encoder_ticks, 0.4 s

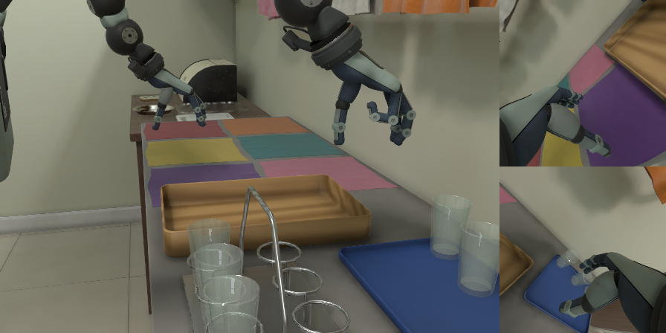R joints 146 12 23 102 38 -8 6, 572 -208 194, 0 0 -100, 95 -32 0, 66, tips 12 0 104, 20 79 105, 6 78 105, -8 34 55. L joints 160 2 -10 138 -8 14 -9, 433 238 138, 0 0 -100, -100 0 0, 81, tips 13 10 103, 18 -89 104, 3 -89 105, -11 -90 102. Torso joints 674. Base. Camera 175 -711 342, 39 87 -29, 91 -40 0
3714,2184,2313,3208,2477,1956,2116,66,12,0,104,20,79,105,6,78,105,-8,34,55,3872,2068,1932,3615,1959,2207,1946,81,13,10,103,18,-89,104,3,-89,105,-11,-90,102,674,0,0,2048

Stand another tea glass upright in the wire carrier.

3655,2237,2271,3115,2334,1944,1892,66,12,0,104,20,78,105,6,78,105,-8,34,55,3873,2068,1932,3616,1959,2207,1946,81,13,10,103,18,-89,104,3,-89,105,-11,-90,102,674,0,0,2048
